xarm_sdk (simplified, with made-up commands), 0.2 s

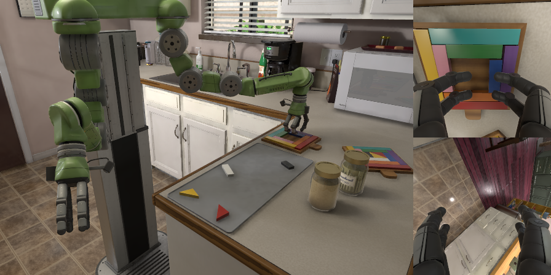R 468 -461 1090, 51 -35 -79, 72 -32 61, 126, tips 18 -74 147, 18 74 147, -18 74 147, -18 -74 147. L 499 549 999, 0 0 -100, 7 100 0, 35, tips 18 26 131, 18 -24 131, -18 -25 131, -18 25 131. Base. Camera 1008 -638 1517, -61 68 -41, 75 66 0
right.set_servo_cartesian([467.9, -461.4, 1090.4, 142.1, 5.2, 62.3])
right.set_gripper_position(850)
right.move_thumb(18.4, -73.9, 146.7)
right.move_index(18.4, 73.7, 146.7)
right.move_middle(-18.4, 73.7, 146.7)
right.move_ring(-18.4, -73.7, 146.7)
left.set_servo_cartesian([498.8, 549.0, 998.8, 180.0, -0.2, 176.2])
left.set_gripper_position(233)
left.move_thumb(18.4, 26.1, 131.1)
left.move_index(18.4, -24.5, 130.9)
left.move_middle(-18.4, -24.7, 131.0)
left.move_ring(-18.4, 25.3, 131.4)
base.move(0.0, 0.0, 0.0)

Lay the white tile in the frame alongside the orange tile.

right.set_servo_cartesian([467.7, -462.1, 1090.2, 142.1, 5.1, 62.3])
right.move_index(18.4, 73.6, 146.7)
right.move_middle(-18.4, 73.6, 146.7)
right.move_ring(-18.4, -73.6, 146.7)
left.set_servo_cartesian([499.0, 496.6, 1007.3, 180.3, -0.2, 172.3])
left.set_gripper_position(254)
left.move_thumb(18.4, 26.7, 131.0)
left.move_index(18.4, -26.8, 130.8)
left.move_middle(-18.4, -27.0, 131.0)
left.move_ring(-18.4, 27.2, 130.4)
base.move(0.2, -0.2, 0.0)
